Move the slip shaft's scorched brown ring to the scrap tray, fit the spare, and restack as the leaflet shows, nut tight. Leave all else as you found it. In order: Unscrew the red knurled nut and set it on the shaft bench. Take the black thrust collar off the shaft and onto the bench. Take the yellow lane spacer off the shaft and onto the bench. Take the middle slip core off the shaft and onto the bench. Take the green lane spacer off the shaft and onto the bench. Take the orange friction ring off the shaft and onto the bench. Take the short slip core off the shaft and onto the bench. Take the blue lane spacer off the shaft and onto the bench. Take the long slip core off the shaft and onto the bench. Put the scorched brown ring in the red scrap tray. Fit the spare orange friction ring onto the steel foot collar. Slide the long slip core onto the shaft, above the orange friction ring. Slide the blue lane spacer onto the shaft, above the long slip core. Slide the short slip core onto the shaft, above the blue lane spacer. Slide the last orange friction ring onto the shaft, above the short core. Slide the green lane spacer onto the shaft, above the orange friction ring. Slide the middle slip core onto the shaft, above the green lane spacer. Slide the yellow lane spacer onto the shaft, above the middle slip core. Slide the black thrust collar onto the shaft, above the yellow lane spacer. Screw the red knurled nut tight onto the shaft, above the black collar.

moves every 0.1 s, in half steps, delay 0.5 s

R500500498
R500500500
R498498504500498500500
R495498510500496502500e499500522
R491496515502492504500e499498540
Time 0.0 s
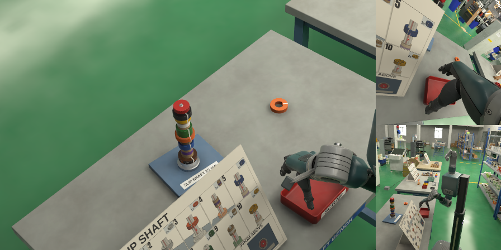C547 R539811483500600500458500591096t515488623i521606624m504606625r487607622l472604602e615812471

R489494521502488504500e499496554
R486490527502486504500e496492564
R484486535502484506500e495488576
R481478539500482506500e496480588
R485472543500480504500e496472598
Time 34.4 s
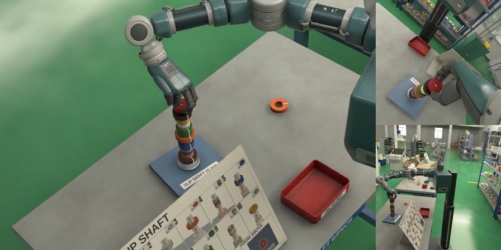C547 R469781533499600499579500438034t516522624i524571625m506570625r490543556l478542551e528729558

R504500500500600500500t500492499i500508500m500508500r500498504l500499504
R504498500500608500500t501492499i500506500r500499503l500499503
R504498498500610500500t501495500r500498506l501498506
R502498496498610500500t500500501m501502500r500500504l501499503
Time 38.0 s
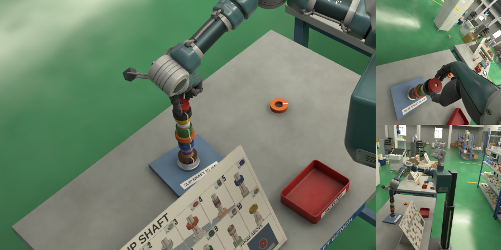C547 R469781532500600500524500597036t515522624i524573625m507573624r490541565l479539559e528709552

R502498502t504524493i499486497m500491498l500500498
Rt504525492m500491497r500501497l500500498
Ri498486497l500501498
Rr500501498
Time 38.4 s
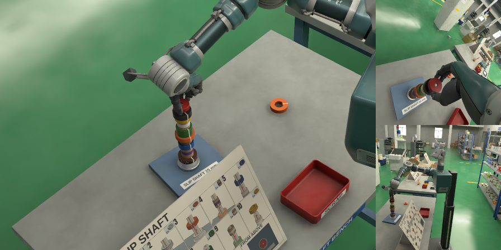C547 R469781532501600500523500597033t514524624i524572625m506570624r490540561l479540555e528709552

R500498500502474502500
R500498500500432502500t503525493i498487497r500501499l500501499
R502498502500402500500e541468553
R502498502500392500500
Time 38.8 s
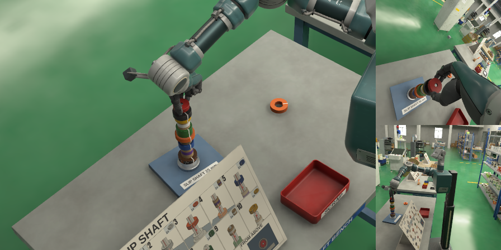C547 R469781532501600499523500597033t514523624i524571625m506570625r490541558l479540553e528709552

R500500500500390500500t503526492i498486496r499501499e556482568
R500500498498390500500
R502500498498390500500e568498572
R502500496498390500500t503529491i499484496m500490497
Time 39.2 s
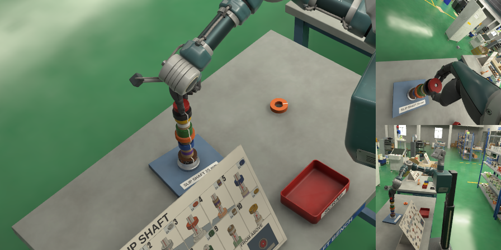C547 R469781533500600500492500600034t514523624i524572625m506570624r490542557l478541551e530707556

R502500496500398500500t503530490m499489496e559512556
R502500494498412502500t502531490i498483496e548502539
R504500494498420500500t502530490
R504500494498426500500t502529490
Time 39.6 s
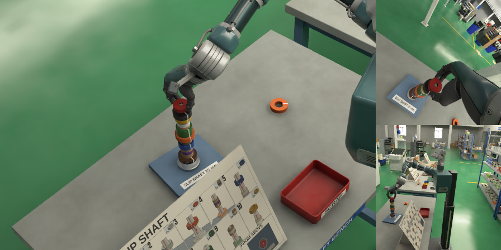C547 R469781533501600500423501564033t515523624i523572625m506570624r490543556l478542551e542702570

R502500494498432502500t502528491
R504500494498436502500e509530517
R504500494498436500500t502527492
R502500494500434500500
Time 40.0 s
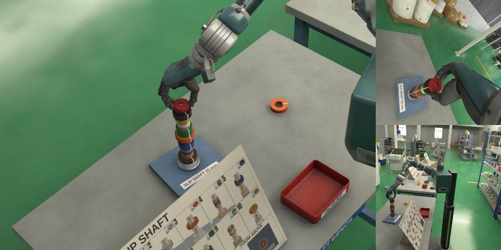C547 R469781533500600500400500500033t515524624i523572625m505571624r489543556l478542551e553703581

R504500494498430500500t503526492i499484496m501489497
R504500494498422498500t503525492e470568492
R504500494500410498500
R504500492500400500500t504524493
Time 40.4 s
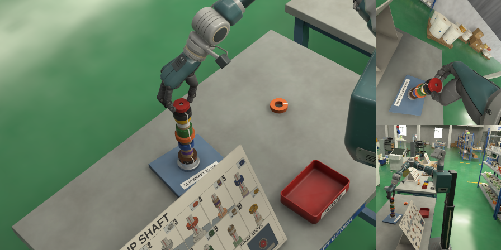C547 R469781533500600500409500458033t514524624i523573626m505571624r489543556l478542551e557707585

R504500494500394500500e428534441
R504500494500392498500
R506498494500390498500
R506498496500390498500e418508399
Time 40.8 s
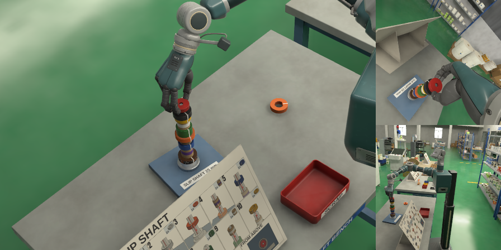C547 R469781533500600500448500414033t513524624i524572626m506572625r489543556l478542551e555720586

R506498496502392498500
R506498496504398498500t504517496i499491498m500494498
R506498498502418498500t501504500i500498500m500499500
R506498498502444498500t499500500i500501500m500501500
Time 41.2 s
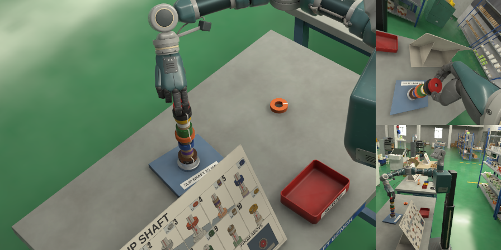C547 R469781533499600500522500402033t513523624i524572625m506571625r489543556l478542551e541728575

R506498500504472498500t499500500i500502500m500502500
R504498500504504500500t499500499i500502500m500503500
R502500498502550500500t499499499i500503500m500503500
R504502500500586500500t500494499i500507500m500507500r500499502l500499501
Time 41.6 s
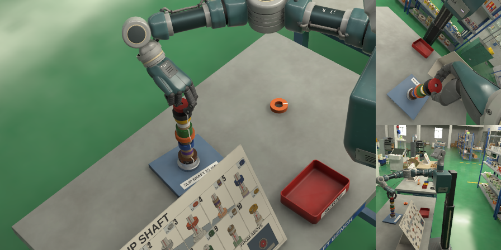C547 R469781532499600499583500444034t514522624i524571625m506570625r489543556l478542551e527729556

R504500502500604500500t502491500i500507500m500508500r501497503l501497503
R504498500500608500500t502493500m500505500r500498506l500499504
R502498498500608500500t502498501r500499504l500499503
R502498496500606502500r500500503l500500502
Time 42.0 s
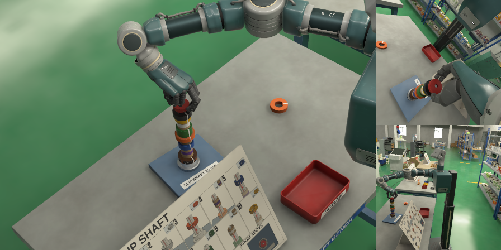C547 R469781533500600500588500453039t513519624i524573626m506573625r489543556l478542551e524727550

R502498496500606502500m500501500r500500502l500500503
R502498496500606502500t500501500r500500502
R500498496498604502500r500500502l501500502
R500498496498598502500r500500502l501500502e543382519
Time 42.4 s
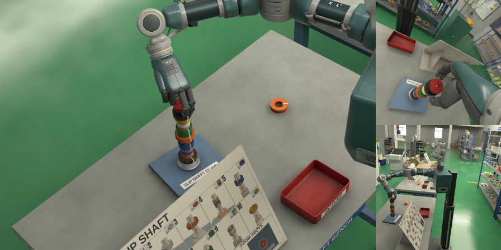C547 R469781533500600501533501406055t514511624i524581626m506581625r490540561l478540554e534730568

R500498496500584502500r500500502e519320481
R500496502502578502500
R502498502500572502500e494366441
R502500500500556502500
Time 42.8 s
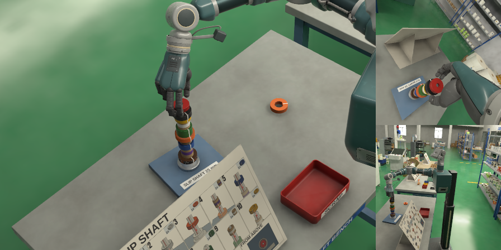C547 R470781533501600501459501409054t515512625i524581626m506581625r490540564l478540558e550730584

R502498498500544500500e476398408
R502498498500540500500e476420408
R502498498502538500500e482452435
R504500498502538498500e490484471
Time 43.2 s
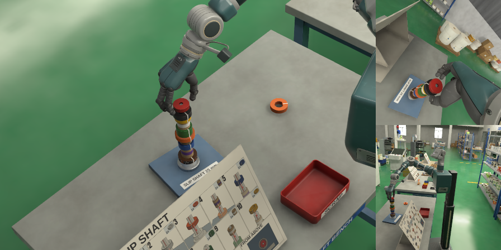C547 R469781533500600500415500448054t515512625i524581626m506582625r490540566l478540559e555702582

R502502498500542498500e494508504
R500500496500564500500e492536530
R500500494500586502500e482560537
R498498496502600502500e464570524
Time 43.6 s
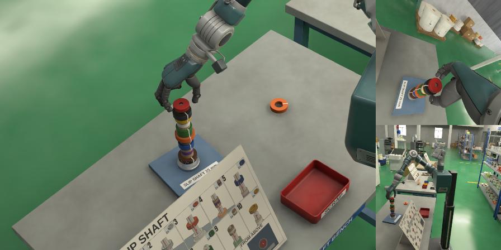C547 R469781533500600500402500478054t515512625i524581626m506582625r490540566l478540559e551681564

R498500496502604500500e450574503
R500500494502606500500e440586492
R502502494502606500500e439580476
R504502496500606498500
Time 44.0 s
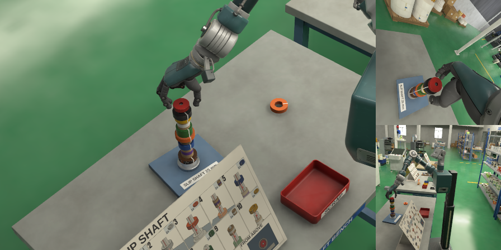C547 R470781533501600500400501509054t515512625i524581626m506582625r490540566l478540559e550681564

R504500494500604498500t500502500i500498500m500498500
R503500492500586498500t500508500i500492500m500493500
R502500494500564498500t500512500i500488500m500488500e470520460
R502500496500536498500t500511500i500493500m500489501
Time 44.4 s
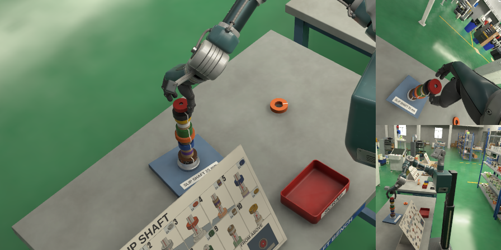C547 R469780533499600500441499581054t515512625i524581626m506582625r490540566l478540559e541697566

Rt501508498i499497499m500498499r500500499
R502500498500502500500t503523493i498490497m500493496r500500497l501500498
Rt504530490i498486496m499489495
Rt504532490i498484496m499487496r500500497l501500497
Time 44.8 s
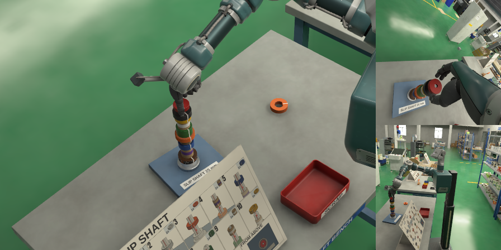C547 R469781533499600500499500600049t515515625i524578626m506579625r490540566l478540559e531706556

R502498500500494500500t505537485i498481494m500485494r500500497
R502498500500462500500t505538484i498480494m500484494l500500498
R502498502500422500500t504536486i498481495m500485495r500500497l500500498
R502498502500398500500t504534487i498482495m500486495l500500498e546472559
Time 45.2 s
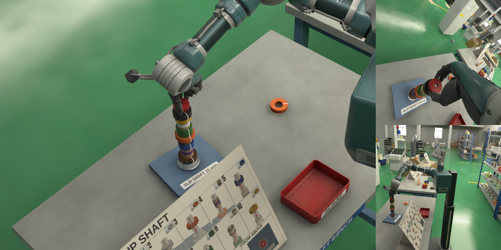C547 R469781532500600500515500599035t514522624i523572625m506572624r490540564l479540558e529707553

R502498500498394500500t503532488i498484495m500488495r500501497l500501498
R502500500498394500500t503529490i498485496m500489496l500501498e560486568
R502500500500394500500t502526492i498486497m500490497r500501498l500501498
R502500498500392500500t502525492i498487497m500491497r500501499l500501498e566504568
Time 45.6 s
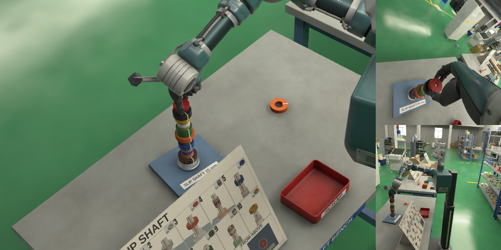C547 R469781532500600500496500600033t515523624i524571625m506571624r490540561l479540555e530706555

R502500498498394500500t501524493i498487497r500501499
R502500498498404500500i498487497m500492497r499501499
R502500496498416500500t501525493i498486497m500490497r499501499e538502530
R504500496498424500500t501526492i498485496r500502499
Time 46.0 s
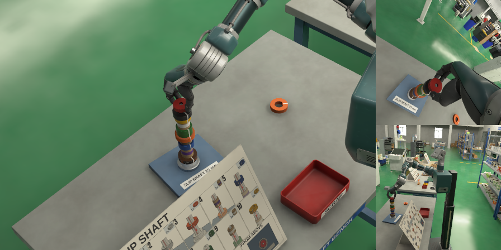C547 R469781533500600500428500570034t515523624i524571625m506571624r490541558l478541553e541702568

R502500496500428500500t502529490i498483495m500488496
R502500496498432502500r500501500
R502500494498434500500e508584529
R502500494498430500500e498616524
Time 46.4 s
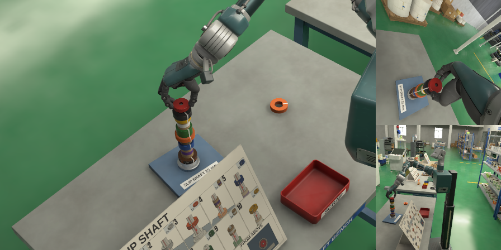C547 R469781533501600500400501505034t515523624i524572625m505572624r490542556l478542551e553704581

R502498494498424500500t503525492i498485496m501489496e487624509
R502498494500416500500t504528491i497484496m501487496
R502500494500406500500e452570467
R502500494500398500500
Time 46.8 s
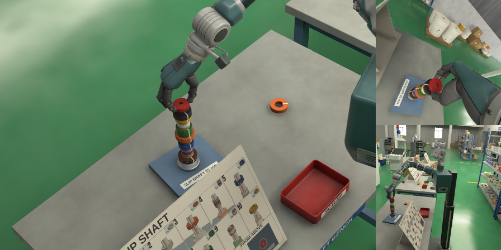C547 R469781533500600500411500455033t514524624i524572625m505572624r490543556l478542551e557707585

R502500496500394500500
R502498494500392500500e415500420
R502498494502394500500t507528491
R502498496502394500500e422476403
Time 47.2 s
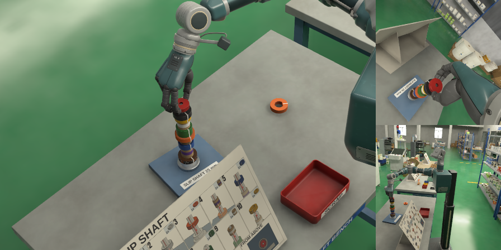C547 R469781533500600500449500414034t513524624i524572625m506572624r490543556l478542551e555729587

R504498496502394500500i498486496m500489496
R504498496504400500500
R504498496504420498500
R504496498504444498500
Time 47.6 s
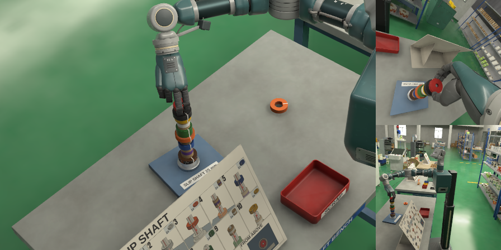C547 R469781533500600499514499401034t512523624i523571625m506572624r490543556l478542551e541735575

R504496500504472500500t504531490e482462463
hold
hold
hold
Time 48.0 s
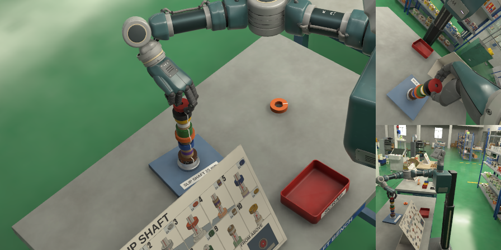C547 R469781533499600498583499444034t515522624i523571625m506571624r490543556l478542551e527732556

R504484500
R504472500e497478490
R504466500e495466486
R504468500e495470486
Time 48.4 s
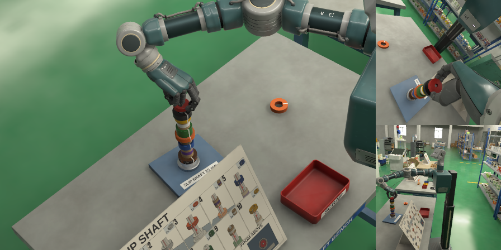C547 R469781532500600499592499460034t515522624i523571625m506571624r490543556l478542551e524725549

R502480500t501523493i499488497m500493498
R502494500502500500500t501520495i499489498
Rt501520494
hold
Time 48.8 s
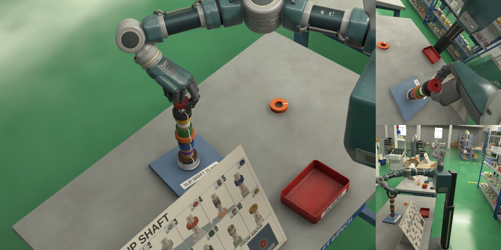C547 R469777533500600499592499460034t515522624i523571625m506571624r490543556l478542551e524723549

hold
Rt503522494i498487497m500491497
R502498496t503524493i498486496m500490497
R502500496t503528492i498482496m500486496
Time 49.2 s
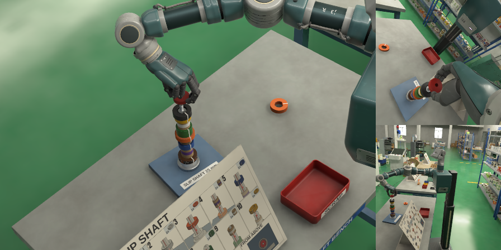C547 R469774533500600500592500460034t514523624i524572625m506572624r490543556l478542551e524719548

hold
R504500496
hold
Rt504526493i497486496m500489497
R510500497500506500500t504523494i497487497m500491498
